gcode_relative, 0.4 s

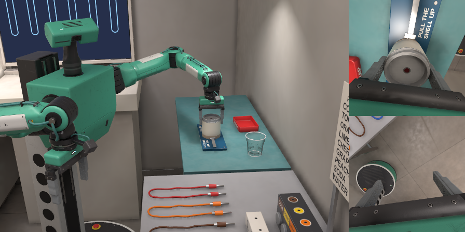R 424 -549 255, 0 0 -100, 0 -100 0, 110. L 525 368 84, 0 1 -100, -92 -40 0, 86. Base. Camera 1022 -1252 812, -36 85 -38, 92 38 -2

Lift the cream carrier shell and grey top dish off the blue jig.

T2 G91 G1 X0.1 Y-0.5 Z16.9 A0.0 B0.0 C0.0 S76.2
